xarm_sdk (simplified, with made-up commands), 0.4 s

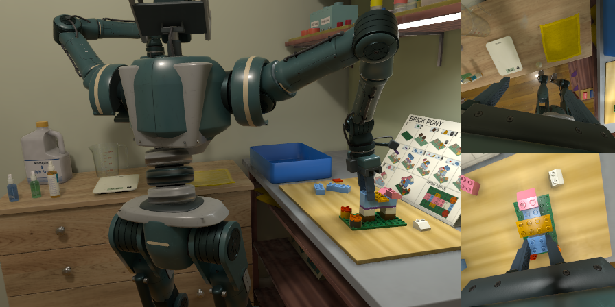R 174 -506 98, 5 -14 -99, -91 -42 1, 30. L 380 259 401, 0 0 -100, 0 -100 0, 110. Base. Camera -897 -471 465, 92 32 -23, 32 -95 -4
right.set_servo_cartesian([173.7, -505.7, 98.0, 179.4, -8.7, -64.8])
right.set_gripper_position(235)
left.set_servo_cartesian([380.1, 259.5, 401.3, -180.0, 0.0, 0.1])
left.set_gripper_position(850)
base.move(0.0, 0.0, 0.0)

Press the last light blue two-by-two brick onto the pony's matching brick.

right.set_gripper_position(350)
left.set_servo_cartesian([380.2, 259.7, 401.8, -180.0, 0.0, 0.1])
base.move(-0.2, 0.0, 0.0)
